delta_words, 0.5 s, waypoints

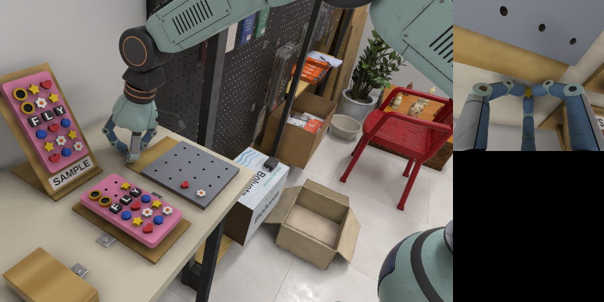R -153 460 557, -17 99 1, -64 -11 -76, 12, tips 0 -15 132, 12 7 133, -11 6 132. Base. Camera 464, 9 60 79, 99 -15 0

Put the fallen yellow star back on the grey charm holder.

R left 1 up 10 close 12t500504498i495495496m504498498 B500500500
